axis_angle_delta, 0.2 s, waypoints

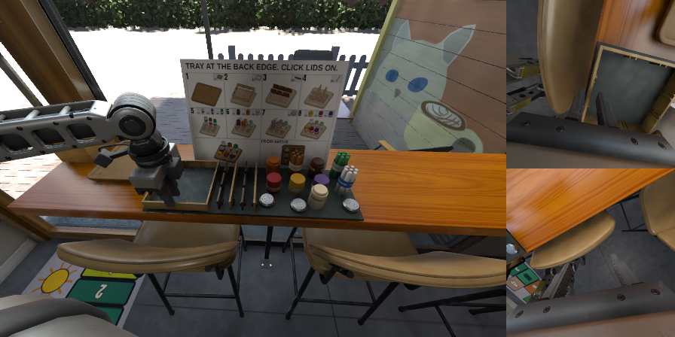R 421 -416 184, 0 0 -100, 0 -100 0, 70. L 327 292 56, -1 0 -100, 97 25 -1, 22. Base. Head 17 43. Camera 119 24 408, 70 22 -68, 29 -96 0

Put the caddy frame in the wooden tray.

right position: 0.0 0.0 0.0
left position: 0.0 0.0 -1.7; rotation: -0.53 -0.83 -0.18 0.1
base: 0.0 0.0 0.0
head: -0.1 0.0
